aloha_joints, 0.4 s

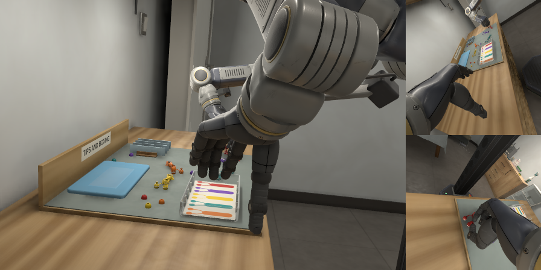R joints 60 76 -96 71 109 -104 -127, 394 -324 28, -3 2 -100, -78 63 3, 0, tips 17 34 106, 19 55 108, 6 43 71, -10 40 63, -22 40 57. L joints 15 107 113 90 -95 -115 -164, 349 392 146, 8 -18 -98, -40 89 -20, 96, tips 15 12 123, 21 -106 124, 4 -106 125, -13 -107 122, -28 -104 102. Torso joints 509. Base. Camera 352 852 313, 10 -97 -21, -99 -11 8
[0.270, 1.865, 1.966, 1.578, -1.664, -2.012, -2.870, 1.00, 0.015, 0.012, 0.123, 0.021, -0.106, 0.124, 0.004, -0.106, 0.125, -0.013, -0.107, 0.122, -0.028, -0.104, 0.102, 1.044, 1.331, -1.670, 1.239, 1.906, -1.823, -2.216, 0.00, 0.017, 0.034, 0.106, 0.019, 0.055, 0.108, 0.006, 0.043, 0.071, -0.010, 0.040, 0.063, -0.022, 0.040, 0.057, 0.509, 0.000, 0.000, 0.000]

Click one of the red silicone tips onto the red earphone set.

[0.270, 1.865, 1.966, 1.578, -1.664, -2.012, -2.870, 1.00, 0.015, 0.012, 0.123, 0.021, -0.106, 0.124, 0.004, -0.106, 0.125, -0.013, -0.107, 0.122, -0.028, -0.104, 0.102, 1.043, 1.324, -1.673, 1.242, 1.901, -1.817, -2.212, 0.00, 0.018, 0.036, 0.105, 0.019, 0.054, 0.107, 0.006, 0.043, 0.071, -0.010, 0.041, 0.063, -0.021, 0.040, 0.058, 0.509, 0.000, 0.000, 0.000]
